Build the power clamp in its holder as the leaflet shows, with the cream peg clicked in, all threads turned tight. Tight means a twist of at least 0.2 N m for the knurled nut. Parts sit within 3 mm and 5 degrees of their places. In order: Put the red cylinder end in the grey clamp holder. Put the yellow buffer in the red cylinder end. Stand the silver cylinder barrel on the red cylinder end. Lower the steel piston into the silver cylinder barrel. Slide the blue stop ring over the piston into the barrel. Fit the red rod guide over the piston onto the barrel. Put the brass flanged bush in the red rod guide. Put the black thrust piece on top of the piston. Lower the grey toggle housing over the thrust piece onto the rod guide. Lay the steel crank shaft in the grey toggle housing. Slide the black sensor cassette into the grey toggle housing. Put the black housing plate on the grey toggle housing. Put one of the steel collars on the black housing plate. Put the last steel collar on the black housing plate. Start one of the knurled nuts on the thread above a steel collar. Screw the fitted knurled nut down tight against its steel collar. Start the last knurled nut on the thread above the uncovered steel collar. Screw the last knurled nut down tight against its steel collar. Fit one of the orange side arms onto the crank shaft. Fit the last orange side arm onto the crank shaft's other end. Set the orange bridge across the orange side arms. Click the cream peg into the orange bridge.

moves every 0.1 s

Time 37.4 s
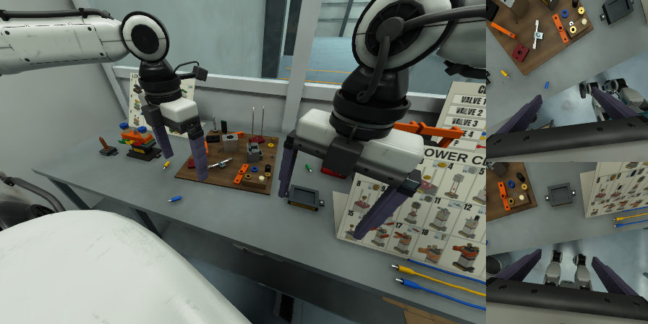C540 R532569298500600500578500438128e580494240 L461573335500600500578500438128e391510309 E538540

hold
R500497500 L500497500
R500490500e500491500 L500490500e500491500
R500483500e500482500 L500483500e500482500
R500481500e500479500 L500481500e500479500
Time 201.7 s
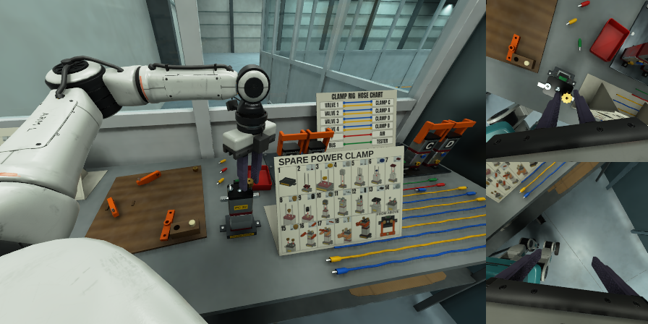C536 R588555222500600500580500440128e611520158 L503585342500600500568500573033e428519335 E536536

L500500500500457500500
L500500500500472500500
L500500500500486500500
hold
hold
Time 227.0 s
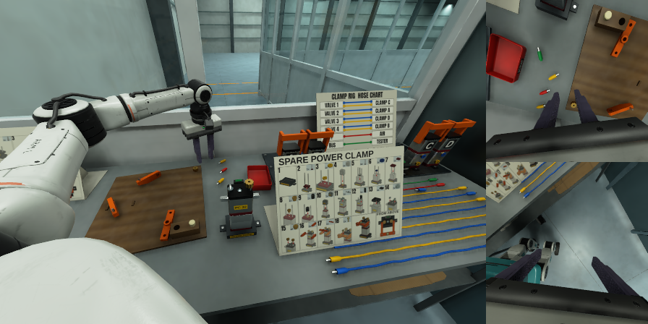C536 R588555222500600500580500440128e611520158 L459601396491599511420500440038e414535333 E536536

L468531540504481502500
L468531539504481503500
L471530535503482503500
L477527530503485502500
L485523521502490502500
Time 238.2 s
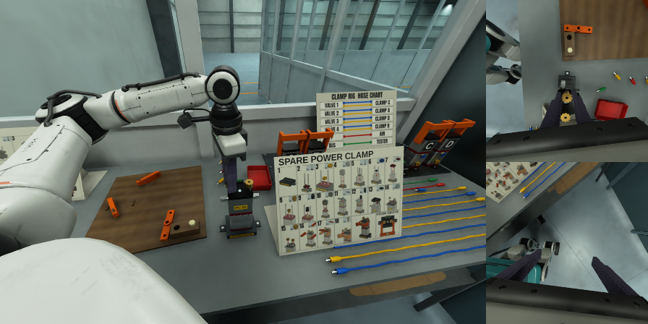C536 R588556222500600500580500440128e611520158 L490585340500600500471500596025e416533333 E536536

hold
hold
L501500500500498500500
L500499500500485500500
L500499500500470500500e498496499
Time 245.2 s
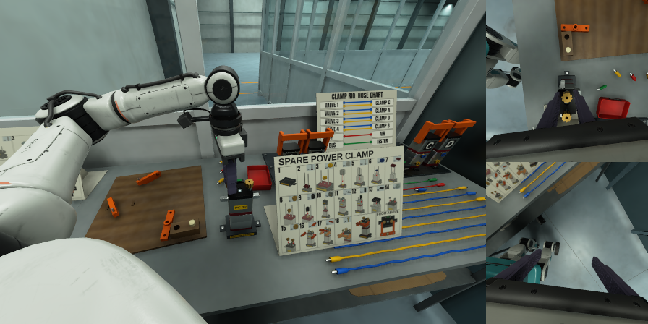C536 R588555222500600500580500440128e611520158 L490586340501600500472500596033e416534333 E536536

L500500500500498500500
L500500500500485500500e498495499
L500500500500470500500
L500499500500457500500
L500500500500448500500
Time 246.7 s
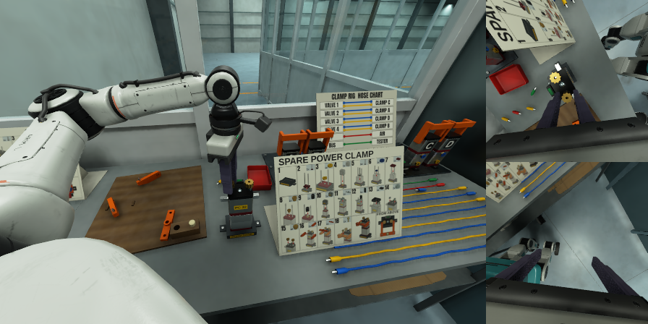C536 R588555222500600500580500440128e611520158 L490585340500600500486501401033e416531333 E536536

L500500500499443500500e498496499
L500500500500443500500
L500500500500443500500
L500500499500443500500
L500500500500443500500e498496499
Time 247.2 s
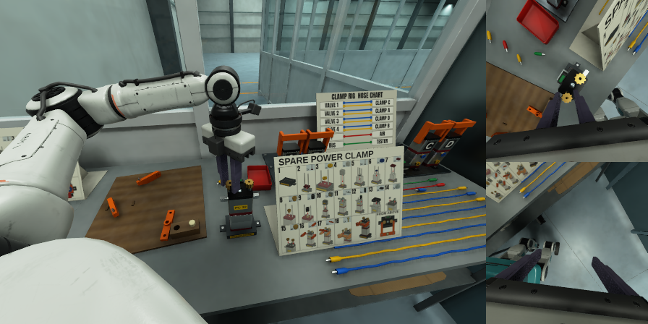C536 R588555222500600500580500440128e611520158 L490586340500600501582500443033e415530333 E536536

L500500500499443499500
L500500500499442499500
L500500500499442500500
L500500500500443500500
L500500500500443500500e499495499
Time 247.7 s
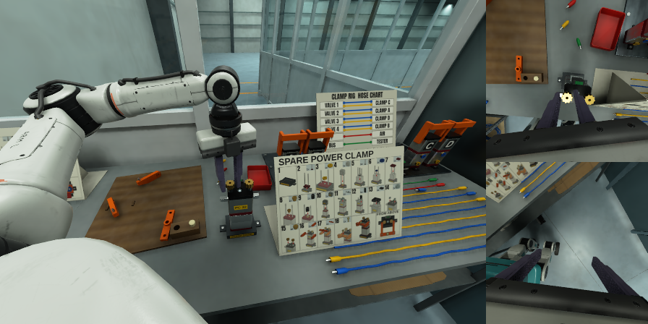C536 R588555222500600500580500440128e611520158 L490586340500600500588499547033e415529332 E536536

L500500500500443500500
L500500500500445500467
L500501500500457500500
L500500500500472499500
L500500500500486499500
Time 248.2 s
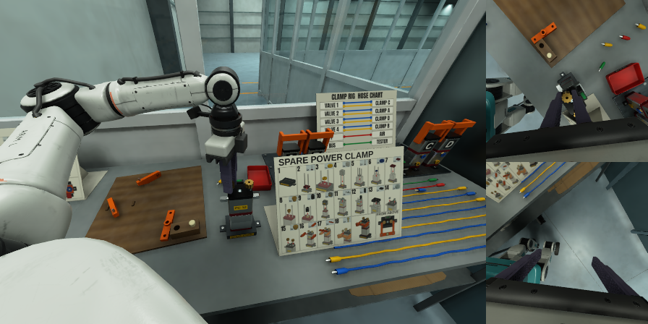C536 R588556222500600500580500440128e611521158 L490586340501600501529499596024e415528332 E536536

hold
hold
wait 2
L500500500500515501500
L500500500499531501500e501497500
L500500500499543501500
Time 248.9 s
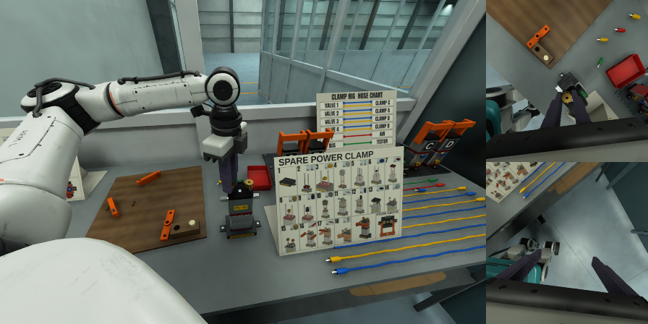C536 R588556222500600500580500440128e611521158 L490586340500600500549500587023e415527332 E536536

L500500500500552501500
L500500500500556500500
L500500500500556500500
L500500500500556500500e500500500
L500500500500556500500
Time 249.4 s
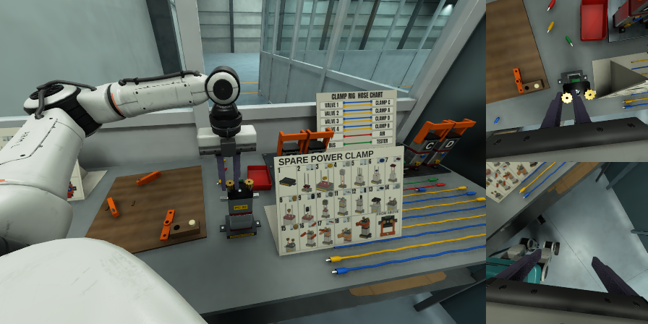C536 R588555222500600500580500440128e611520158 L490586340500600500600500502023e415528332 E536536

L500500500500557500500
L500500500500557500500
L500500500500556500500e500499500
L500500500500556500500
L500500500500557500500
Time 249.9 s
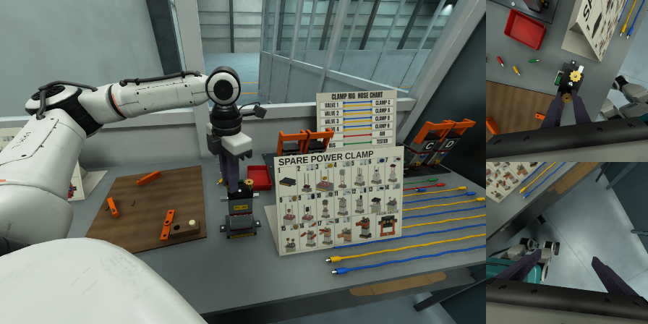C536 R588555222500600500580500440128e611520158 L490586340500600500549500413023e416529333 E536536

L500500500500557500500
L500500500500556500500
L500500500500556500500e500500500
L500500500500557500500
L500500500500557500500
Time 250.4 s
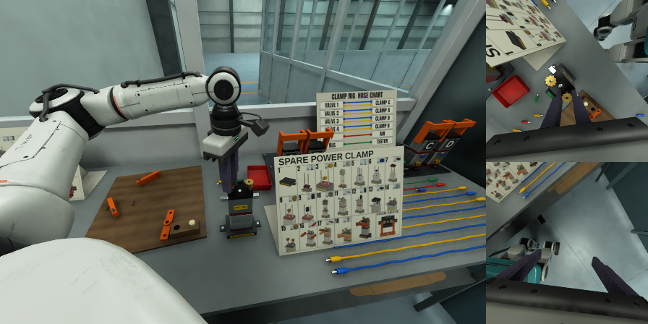C536 R588555222500600500580500440128e611520158 L490586340500600500445500416023e416531333 E536536

L500500500500556500500
L500500500500556500500e500500500
L500500500500557500500
L500500500500557500500
L500500500499556500500
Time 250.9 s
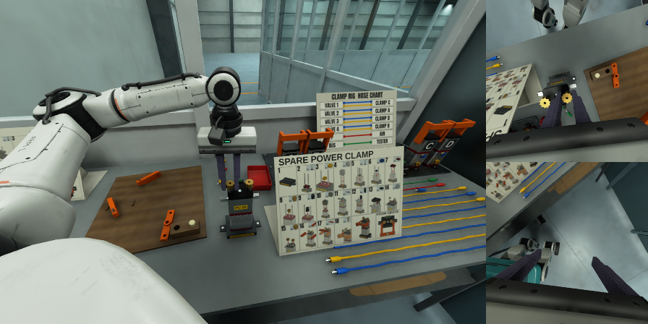C536 R588556222500600500580500440128e611520158 L490586340500600500400500509023e416532333 E536536

L500500500499556500500e500500500
L500500500500557500500
L500500500500555500500
L500500500500547500500
L500500500500536500510
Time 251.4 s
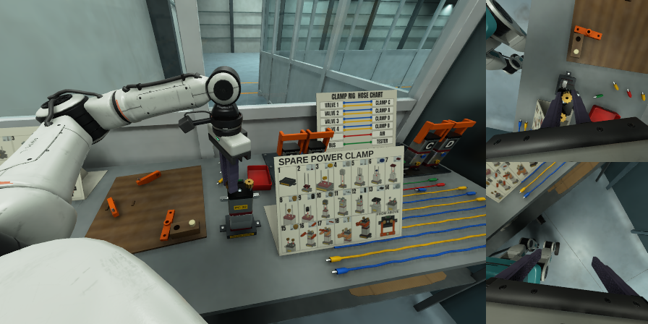C536 R588555222500600500580500440128e611520158 L490586340500600500456500590023e416533333 E536536

L500500500500520500500
hold
L500500500499501500500
L500500500499498500500
L500500500500485500500e499495499
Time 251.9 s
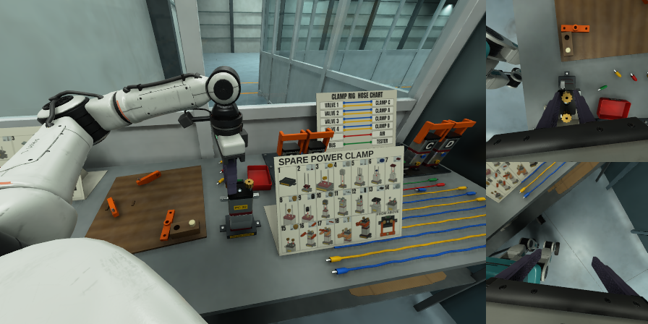C536 R588555222500600500580500440128e611520158 L490586340500600500472500596033e416534333 E536536

L500500500500470500500
L500499500500457500500
L500500500500447500500
L500500500501443500500
L500500500500443500500e501498500
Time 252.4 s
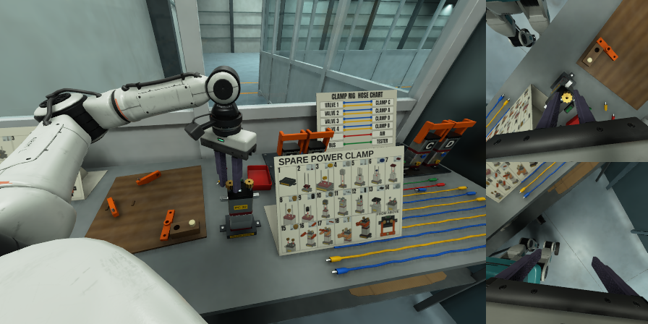C536 R588555222500600500580500440128e611520158 L490586340500600500410500543033e416533333 E536536

L500500500500443500500
L500500500500443500500e499496499
L500500500500443500500
L500500500500442500500
L500500500500443500500
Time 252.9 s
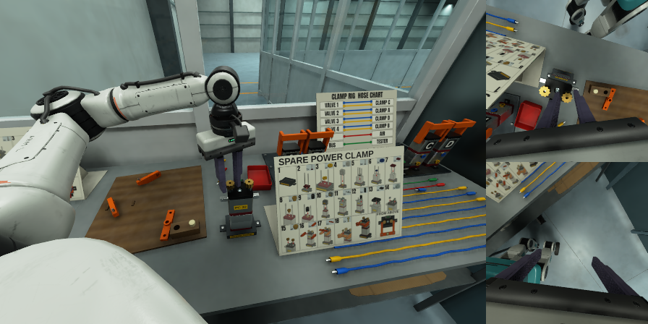C536 R588555222500600500580500440128e611520158 L490586340500600500421500439033e416531333 E536536

L500500500500443501500e501495500
L500500500500443501500
L501500500500443500500
L500500500500442500500
L499500500500442500500e499497499
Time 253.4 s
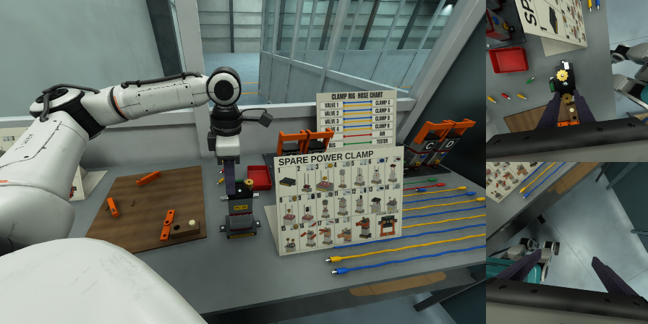C536 R588555222500600500580500440128e611520158 L490586340500600500519500402033e416530333 E536536

L500500500500443500500
L500500500500443500500
L500500500500443500500e498496499
L500500500500443500500
L500500499500443500500
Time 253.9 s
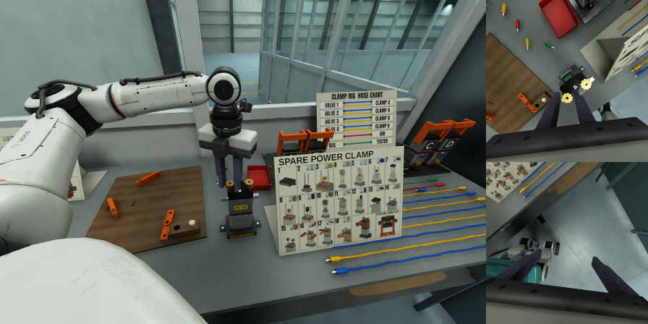C536 R588555222500600500580500440128e611520158 L490586340500600500596500472033e416529333 E536536

L500500500500443500500
L500500500500443500500
L500500500500442500500e499496499
L500500500500442500500
L500500500500445500467
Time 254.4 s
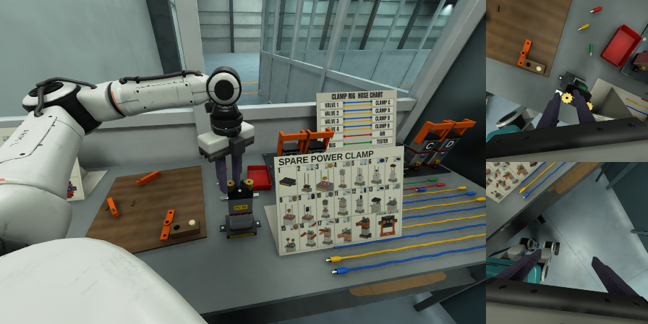C536 R588555222500600500580500440128e611520158 L490586340500600500568501573033e416528332 E536536

L500500500500458500500
L500500500500472500500
L500500500500486500500
hold
hold
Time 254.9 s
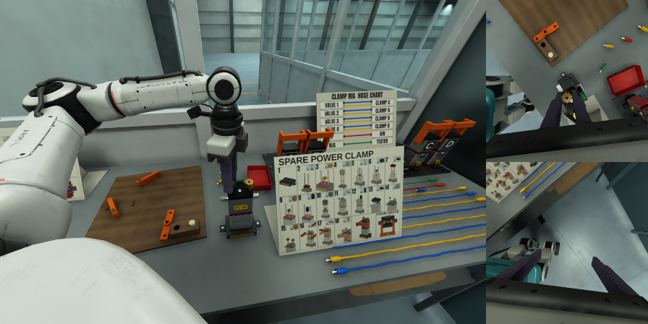C536 R588555222500600500580500440128e611520158 L490586340500600499528501596024e416528332 E536536

hold
hold
L500500500501514500500e498497499
L500500500501530499500
L500500500501543500500
L500500500501552500500
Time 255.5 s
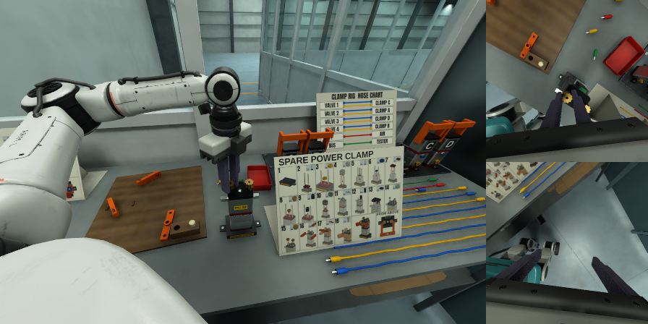C536 R588556222500600500580500440128e611521158 L490586340500600501571499570024e415528332 E536536

L500500500500556500500e500501500
L500500500500556500500
L500500500500556501500
L500500500500557501500
L500500500500557501500e499499500
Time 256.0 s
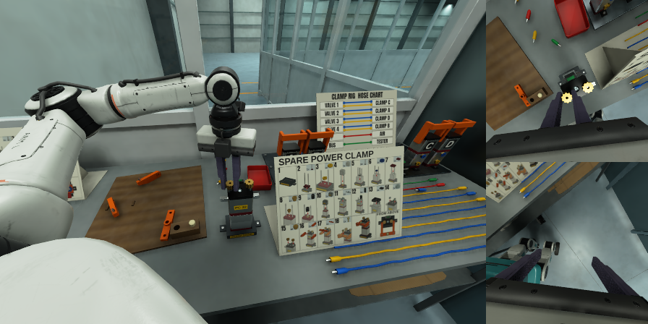C536 R588555222500600500580500440128e611520158 L490586340500600500595500470023e415529332 E536536

L500500500500556501500
L500500500500556501500
L500500500501556501500
L500500500501557500500
L500500500501557500500e501500500
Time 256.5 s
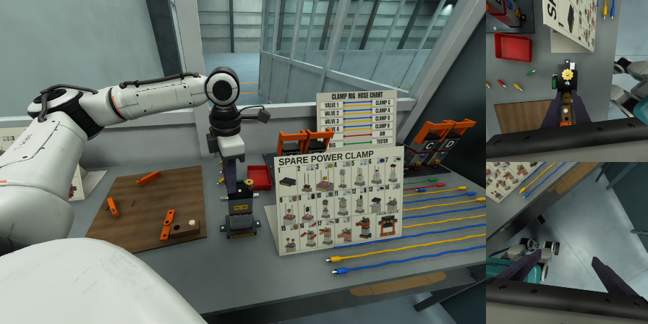C536 R588555222500600500580500440128e611520158 L490586340500600500518500402023e415531333 E536536

L500500500501556501500
L500500500501556501500
L500500500501557500500
L500500500501557500500e501500500
L500500500501556500500
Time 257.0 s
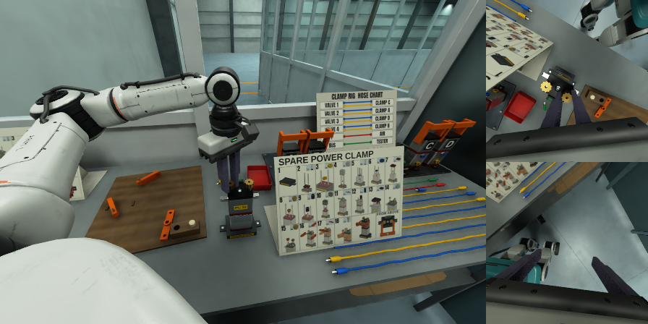C536 R588555222500600500580500440128e611520158 L490586340500600500422500438023e416531333 E536536

L500500500501556500500
L500500500501556500500
L500500500501557500500e501500500
L500500500500557500500
L500500500500556500500
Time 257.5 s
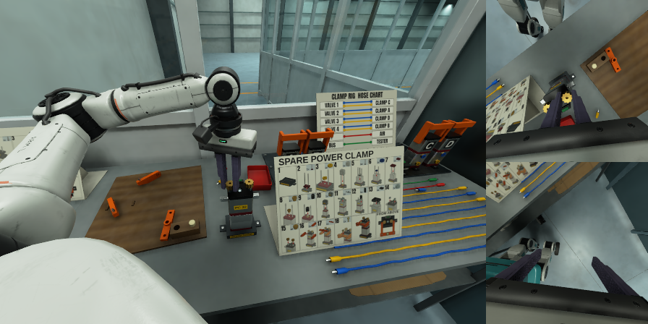C536 R588555222500600500580500440128e611520158 L490586340500600500408500540023e416532333 E536536

L500500500501556500500e500501500
L500500500500555500500
L500500500500547500500
L500500500500536500510
L500500500500520500500
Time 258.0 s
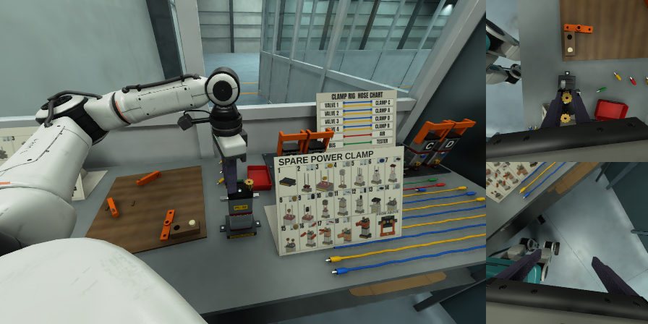C536 R588556222500600500580500440128e611520158 L490586340500600500470500595023e416534333 E536536

hold
hold
hold
hold
L500500500500498500500
L500500500500486500500e499495499
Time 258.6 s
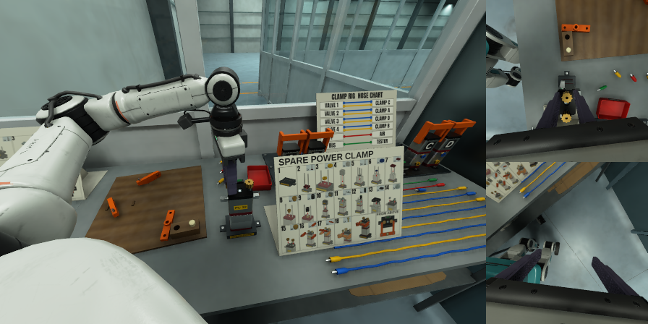C536 R588556222500600500580500440128e611520158 L490586340500600500471500596033e416534333 E536536

L500500500500472500500
L500499500500459500500
L500500500500450500500
L500500500500446500500
L500500500500445500500
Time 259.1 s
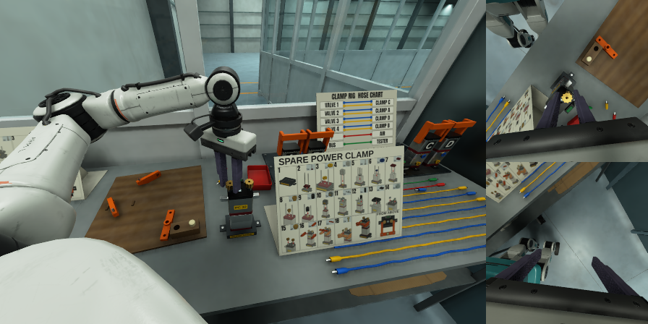C536 R588555222500600500580500440128e611520158 L490586340500600500411500546033e416532333 E536536

L500500500500445500500e498495499
L500500500500445500500
L500500500500446500500
L500500500500446500500
L500500500500445500500
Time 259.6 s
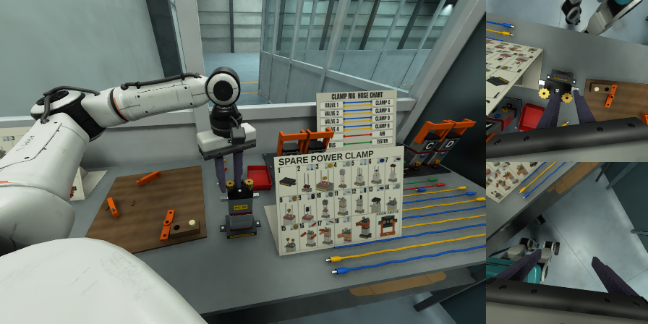C536 R588555222500600500580500440128e611520158 L490586340500600500416500446033e416531333 E536536

L500500500500445500500e498495499
L500500500500445500500
L500500500500445500500
L500501500500446500500
L500500500500446500500
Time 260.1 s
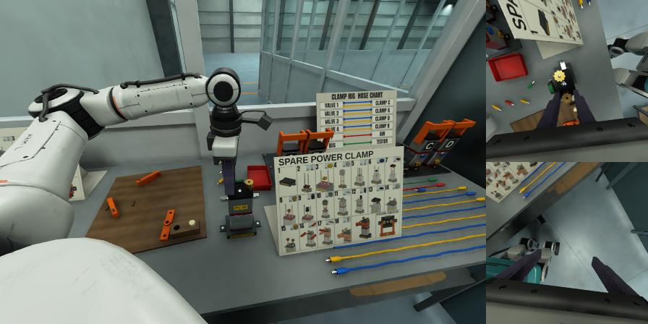C536 R588556222500600500580500440128e611521158 L490586340500600501506501400033e416530333 E536536

L499500500500445499500e500498499
L500500500500445499500
L500500500500445500500
L500500500500446500500e501496500
L500500500500446499500
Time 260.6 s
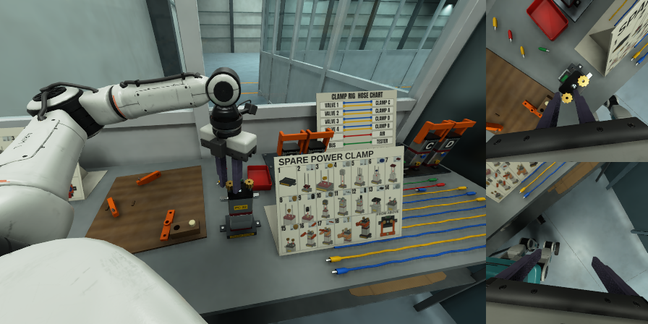C536 R588556222500600500580500440128e611520158 L490586340500600501589501455033e416529333 E536536

L500499500500445499500
L500500500499445499500e500497499
L500500500499448499467
L500500500500459500500
L500500500500473500500
